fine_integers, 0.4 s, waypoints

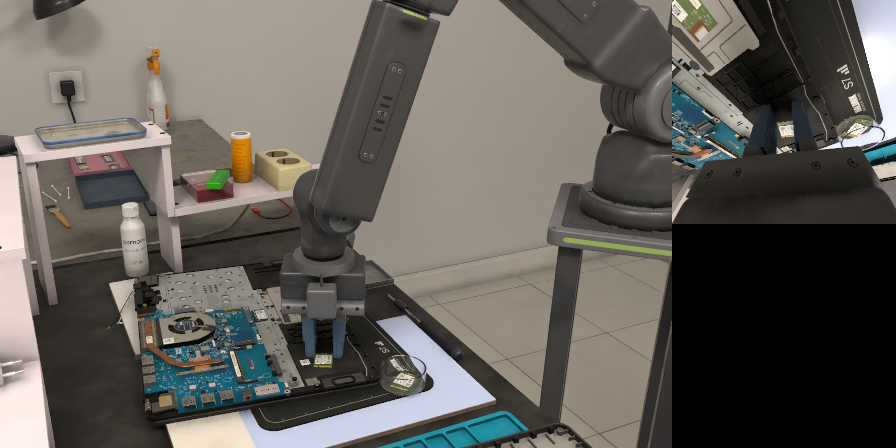R 329 204 32, 1 -2 -100, -95 -31 0, 22. Camera 42 901 477, 34 -87 -36, -93 -36 0
32867,20396,3164,25345,-18331,258,2160

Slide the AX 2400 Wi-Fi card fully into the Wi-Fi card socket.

31975,19855,3165,23619,-20493,246,1840
